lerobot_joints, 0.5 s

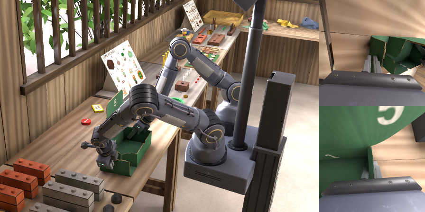R joints -30 63 -15 108 37 -20 -27, 524 -29 29, 56 9 -83, 16 -99 0, 9. L joints 46 44 25 100 -14 39 -9, 448 290 57, 7 -46 -88, 14 -87 47, 6. Torso joints 525. Base. Camera -310 1539 1030, 36 -83 -42, -90 -42 6
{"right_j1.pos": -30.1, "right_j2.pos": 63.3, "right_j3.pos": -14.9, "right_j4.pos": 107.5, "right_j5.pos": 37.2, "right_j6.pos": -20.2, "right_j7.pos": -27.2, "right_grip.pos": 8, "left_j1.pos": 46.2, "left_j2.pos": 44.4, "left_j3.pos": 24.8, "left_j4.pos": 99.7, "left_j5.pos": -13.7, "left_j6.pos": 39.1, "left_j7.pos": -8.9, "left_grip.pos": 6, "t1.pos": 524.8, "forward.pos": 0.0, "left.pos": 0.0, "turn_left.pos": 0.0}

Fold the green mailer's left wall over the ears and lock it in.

{"right_j1.pos": -29.1, "right_j2.pos": 64.0, "right_j3.pos": -13.8, "right_j4.pos": 107.7, "right_j5.pos": 35.9, "right_j6.pos": -22.4, "right_j7.pos": -26.5, "right_grip.pos": 7, "left_j1.pos": 48.0, "left_j2.pos": 46.0, "left_j3.pos": 26.2, "left_j4.pos": 99.0, "left_j5.pos": -12.6, "left_j6.pos": 39.3, "left_j7.pos": -11.0, "left_grip.pos": 7, "t1.pos": 524.3, "forward.pos": 0.1, "left.pos": 0.0, "turn_left.pos": 0.0}
